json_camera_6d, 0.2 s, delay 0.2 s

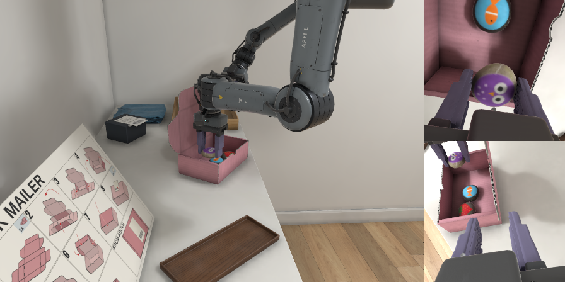R 48 -174 1277, -42 80 -43, -86 -20 46, 35. L -6 31 1062, -1 92 38, 86 20 -46, 51. Base. Camera 535, 1 -92 -39
{"right": {"position": [0.048, -0.174, 1.277], "rotation": [-0.284, -0.563, -0.776, -0.864, -0.201, 0.462], "gripper": 0.035}, "left": {"position": [-0.006, 0.031, 1.062], "rotation": [0.505, -0.327, 0.799, 0.863, 0.202, -0.463], "gripper": 0.051}, "base": [0.000, 0.000, 0.000]}

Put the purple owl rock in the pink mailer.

{"right": {"position": [0.048, -0.174, 1.277], "rotation": [-0.284, -0.563, -0.776, -0.864, -0.200, 0.462], "gripper": 0.035}, "left": {"position": [-0.001, 0.085, 1.097], "rotation": [0.506, -0.333, 0.796, 0.863, 0.204, -0.463], "gripper": 0.040}, "base": [0.000, 0.000, 0.000]}
